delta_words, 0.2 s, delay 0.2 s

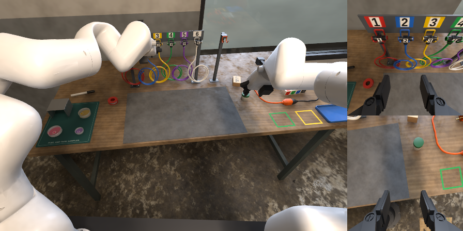R 338 501 604, 1 91 41, 100 1 -4, 54. L -126 406 744, -8 64 76, 99 -1 11, 54. Camera 704, 0 73 68, 100 0 0

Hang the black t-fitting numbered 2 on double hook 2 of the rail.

R right 0 tipaway 0 L right 3 down 1 near 25 tipnear 2
